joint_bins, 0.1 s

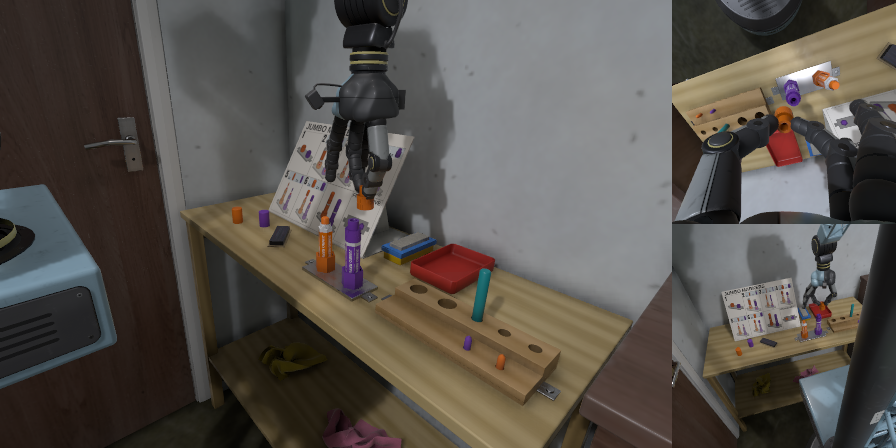R joints 15 17 14 121 -7 43 -64, 588 -33 1018, 0 -1 -100, 39 92 -1, 14, tips 0 -19 175, 30 94 176, 0 18 178, -30 94 176. Torso joints 497. Camera 134 -455 1179, 63 69 -36, 74 -67 1

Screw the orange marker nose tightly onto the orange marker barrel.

128 128 135 129 124 126 106 1 128 128 128 128 128 128 128 128 128 128 128 128 128
